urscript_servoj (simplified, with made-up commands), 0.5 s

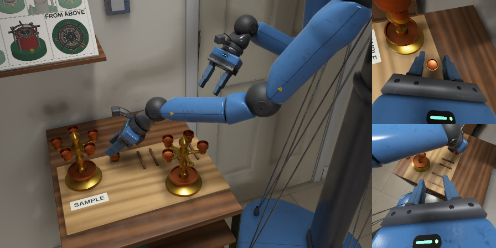R joints -27 -15 135 15 -77 149, 397 8 248, 48 52 -71, 83 -54 16, 45. L joints -12 23 57 -14 -36 -161, 706 111 69, 71 -1 -71, -2 -100 0, 45. Torso joints 776. Base. Camera 391 1034 845, 6 -81 -59, -100 -8 0
right: servoj([-0.4721, -0.2594, 2.3556, 0.2561, -1.3526, 2.5944])
right: rq_move(133)
left: servoj([-0.2153, 0.3938, 1.0018, -0.2387, -0.6355, -2.8098])
left: rq_move(132)
set_torso([0.776])
set_base([0.000, 0.000, 0.0000])

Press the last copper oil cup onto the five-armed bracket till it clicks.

right: servoj([-0.4729, -0.2601, 2.3556, 0.2557, -1.3514, 2.5947])
left: servoj([-0.2153, 0.4324, 0.8464, -0.2851, -0.5226, -2.7544])
set_base([0.000, 0.000, 0.0003])
